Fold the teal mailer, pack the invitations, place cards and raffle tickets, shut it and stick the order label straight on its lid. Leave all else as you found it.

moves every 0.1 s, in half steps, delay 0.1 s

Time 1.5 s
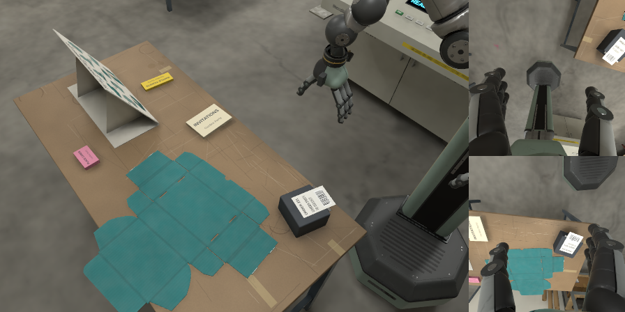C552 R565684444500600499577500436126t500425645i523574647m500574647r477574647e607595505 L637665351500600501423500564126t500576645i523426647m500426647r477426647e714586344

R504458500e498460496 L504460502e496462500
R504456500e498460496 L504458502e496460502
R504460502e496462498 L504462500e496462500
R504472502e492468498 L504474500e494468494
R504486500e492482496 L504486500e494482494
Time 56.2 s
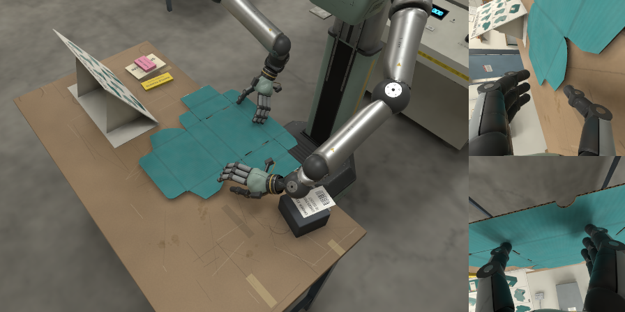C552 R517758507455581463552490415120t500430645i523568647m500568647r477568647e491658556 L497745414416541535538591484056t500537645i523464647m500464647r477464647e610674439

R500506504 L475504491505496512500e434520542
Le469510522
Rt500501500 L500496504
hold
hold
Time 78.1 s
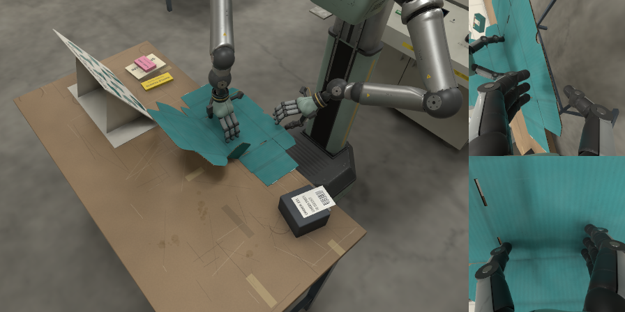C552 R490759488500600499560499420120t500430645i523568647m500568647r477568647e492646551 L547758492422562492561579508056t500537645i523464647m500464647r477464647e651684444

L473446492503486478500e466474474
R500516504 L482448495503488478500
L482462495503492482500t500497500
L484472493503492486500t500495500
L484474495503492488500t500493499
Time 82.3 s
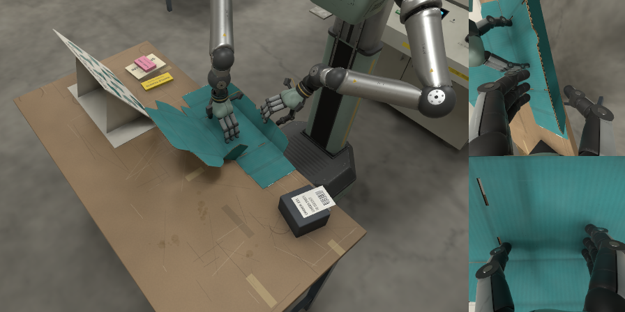C552 R489759487501600499560499420120t500430645i523569647m500568646r477568646e492647550 L536744483437577489576564516056t500538645i523464647m500464647r477464647e643679439

Rm500496502r500497502 L518506471503542518500
L518506475503540516500
L518508473503540516500
Rr500496501 L518508473503540516500
Rm500496501 L518508473503542516500
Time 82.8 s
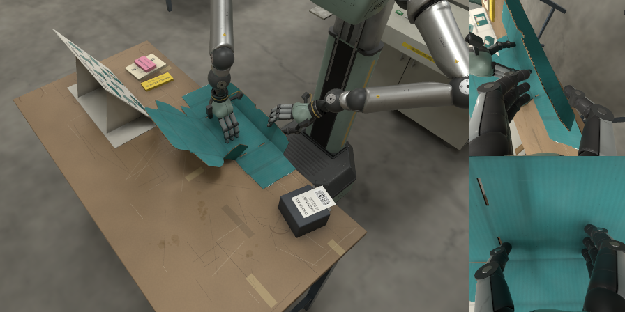C552 R489759487500600499560499420120t500430645i523568647m500568647r477569647e492647551 L542746476428567516566574490056t500538645i523464647m500464647r477464647e659668437

L516506473503540514500
L508500467503532512500
Rt500509503 L496494462502524508500
L474490464500526504500
L454488467500534502500
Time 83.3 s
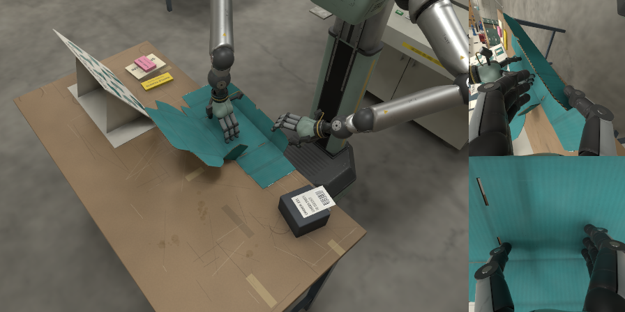C552 R489759487501600499560499420120t500430645i523567647m500568647r477568647e492647551 L545746468429558541550582472056t500538645i523464647m500464647r477464647e661664436

Ri500497502r500496501 L441486478500540500500
Rr500496500 L437486490500542498500e387504481
L438490508500544498500e379496487
Ri500498501 L443492522498544500500
Rm500497500 L452494537498544500500t500499501
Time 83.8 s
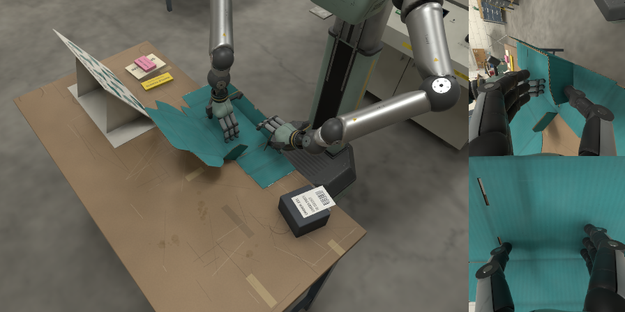C552 R489758487501600499560499420119t500430645i523567647m500567647r477566647e492647551 L530743464450557566534582455056t500538645i523464647m500464647r477464647e637665432

L461496548500542498500
L474500560500544498500
Ri500498500r500499500 L486504565498544500500
Rt500508502m500499501r500499501 L502510564498542500500t500499500
Rr500500501 L514514561500544500500
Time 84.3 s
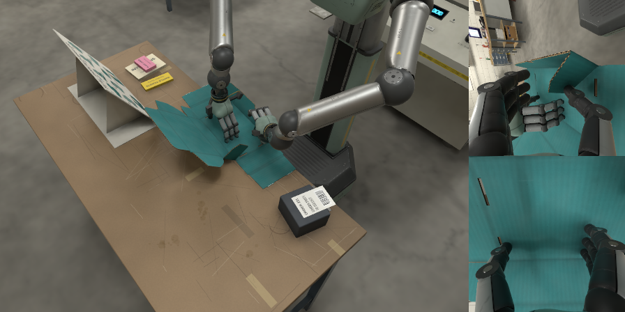C552 R489758487501600500560499420118t500431645i523568647m500566647r477566646e492646550 L523743479480557580514582445056t500538645i523464647m500464647r477464647e607662435

Rm500499501 L515512543500532498500
Rt500508501
Rt500507501m500499500 L497496488500490500500
L488488463500472500500t500499499
Rm500499500 L489488449500462500500
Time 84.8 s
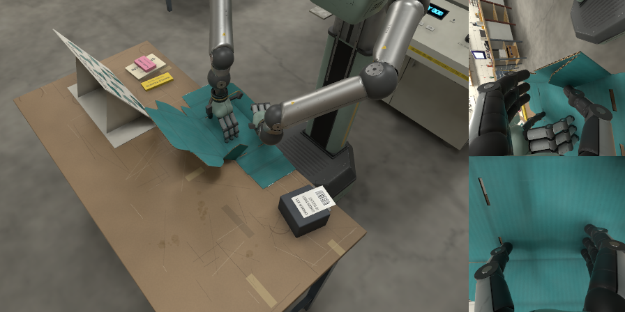C552 R489758488500600499560499420118t500432645i523568647m500567647r477567647e492646551 L525744484490557581507582443056t500537645i523464647m500464647r477464647e597661439

Rt500506501r500499500 L495490446500462500500
L505494446500462500500t500501500
Rt500506502i500499500r500500501 L515496449500460500500
Rr500500501 L527500456500460500500
Rm500500501 L536502464500462502500
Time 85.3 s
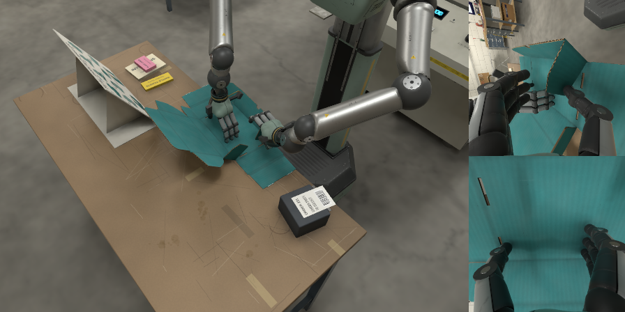C552 R489759487500600499560499420118t500431645i523567647m500567646r477567647e492646551 L525742469461558572528582450055t500537645i523464647m500464647r477464647e618664433

Rt500505502r500501500 L529502476500472502500
Rm500501500
L498500500
Ri500500501
Ri500501500
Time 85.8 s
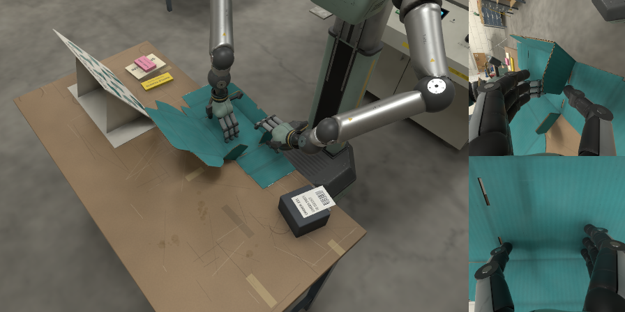C552 R489758487500600499560499420118t500431645i523567647m500567647r477567647e492646551 L529743464450557565535582455055t500537645i523464647m500464647r477464647e634666432

R504496504t500505501i500496500m500497500r500498500 L502476500t500504500i500497500m500497500r500497500e504482494
R504458504t500507500i500492500m500494500r500494500 L506434494t500507500i500493500m500493500r500493500
R502418504t500509500i500490500m500491500r500491500 L502408494494500496500t500510500i500490500m500490500r500490500
R501398510498500500500t500508500i500490500m500490500r500490500e481432521 L492408502485500491500t500512500i500489500m500489500r500489500
R504412528492506496500t500506500i500489500m500489500r500490500e465442548 L479438513477502483500t500512500i500488500m500488500r500488500
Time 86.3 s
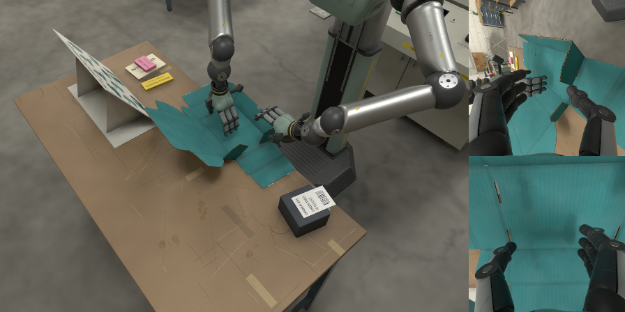C552 R489750487500600500560500420105t500438646i523560647m500561647r477562647e490640553 L530731462451559564536581453067t500543645i523458647m500458647r477458647e637660430

R503430550481512491500t500505500i500489500m500489500r500489500e444460594 L465470520470504476500t500512500i500489500m500489500r500489500
R504452568475516487500t500505499i500489500m500489500r500489500 L458496527466504474500t500508500
R507472576471518486500t500506499i500489500m500489500r500489500 L456506527462502474500
R513486579469520486500t500508499i500489500m500489500r500489500 L460510527462502474500
R515490581467520484500t500509500i500495500m500495500r500490500 L462508526462504474500
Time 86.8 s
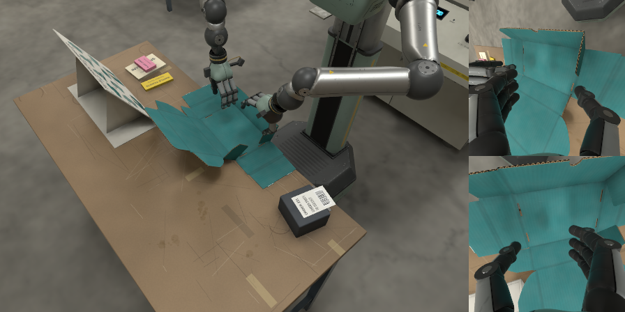C552 R491733502507597478549478416078t500448645i523542647m500543647r477544647e475631580 L520725467469585542550553431094t500557645i523444647m500444647r477444647e619651429

R513490579467520484500t500510500i500496500m500495500r500496500 L462512526464504474500
R513490579469520486500t500510500m500496500r500497500 L460514527464502474500e365458552
R513492577469520486500t500499500i500499500m500499500 L460526527464502474500e364446568
R513494577467520484500t500505499i500495499m500495499r500495499 L459544525462502476500e361454587
R515498573467518486500t500501500i500499500m500499500r500499500 L471566518471502482500e393482585
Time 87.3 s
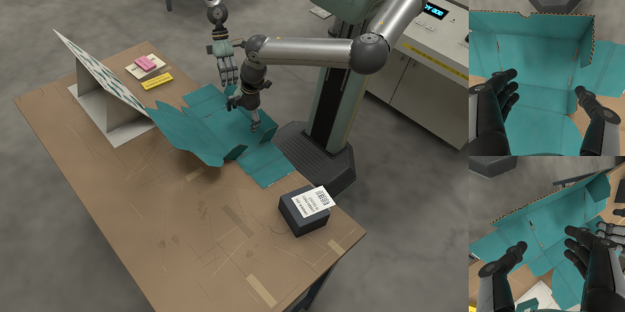C552 R494730523512585448527447420063t500457645i523537647m500537647r477537647e474639625 L509731474493599512556514419095t500557645i523444647m500444647r477444647e585641441

R520506569467518486500t500505500 L487588509483502491500e436520560
R529524552465514486500t500504500i500499500m500499500r500499500 L498596500e466546536
R540550532465508490500t500509499i500495499m500495499r500495499 L506594498500500500500e484558525
R537568508472506494500t500502500i500501500m500501500r500501500 L506578498
R529578482480504495500i500502500m500502500r500502500 L504556500
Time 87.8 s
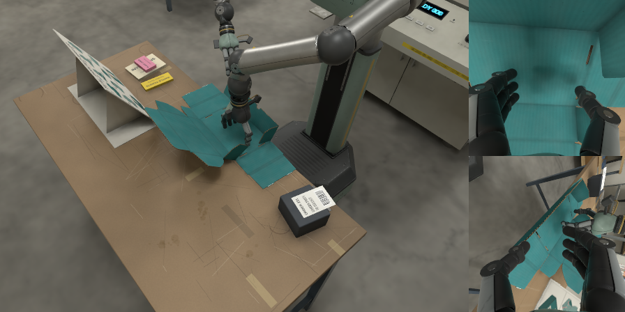C552 R500735537513565425512424436054t500462645i523534646m500534646r477534647e487646654 L506752476500600501556501417095t500557645i523444647m500444647r477444647e569646456

R518562473488500497500 L500530500
R509528483
R504508494
hold
hold
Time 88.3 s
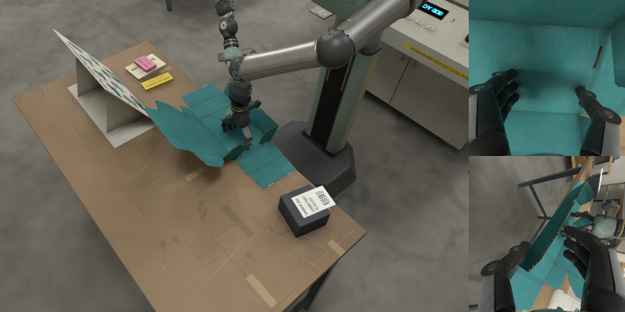C552 R504748534513557419509418443055t500463645i523536646m500536646r477536647e485655648 L506758476499600502556502417095t500558645i523445647m500445647r477444647e569650457

hold
Li500498500m500499500
R498498496
R496498496
R498500496
Lm500499500
Li500498500
